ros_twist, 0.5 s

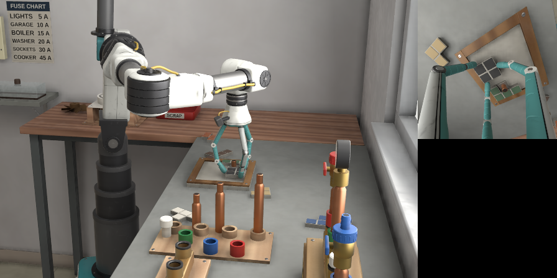R 351 -351 33, 1 1 -100, -16 99 1, 58, tips 0 -36 200, 28 16 200, -33 19 200. Base. Camera -22 -1926 645, 17 94 -30, 98 -18 0

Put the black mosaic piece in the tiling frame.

twist: {linear: {x: 0.002, y: 0.000, z: -0.003}, angular: {x: 0.00, y: 0.00, z: 0.00}}
gripper: {position: 0.043}
thumb: {thumb_x: 0.000, thumb_y: 0.000, thumb_z: 0.000}
index: {index_x: 0.000, index_y: 0.000, index_z: 0.000}
middle: {middle_x: 0.000, middle_y: 0.000, middle_z: 0.000}
cmd_vel: {linear: {x: 0.000, y: 0.000}, angular: {z: 0.000}}
